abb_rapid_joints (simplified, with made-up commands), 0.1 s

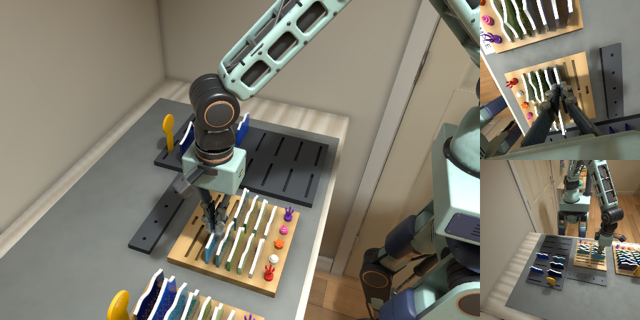R joints -22 43 10 94 -9 45 126, 498 261 102, 0 0 -100, 100 1 0, 5. Torso joints 430. Base. Camera 308 710 688, 23 -72 -65, -94 -34 4
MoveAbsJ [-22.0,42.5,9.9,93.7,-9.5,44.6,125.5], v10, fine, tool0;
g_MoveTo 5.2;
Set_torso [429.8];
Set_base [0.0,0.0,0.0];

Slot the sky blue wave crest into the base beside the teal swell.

MoveAbsJ [-22.5,42.7,9.6,93.4,-9.8,45.0,126.0], v20, fine, tool0;
g_MoveTo 15.2;
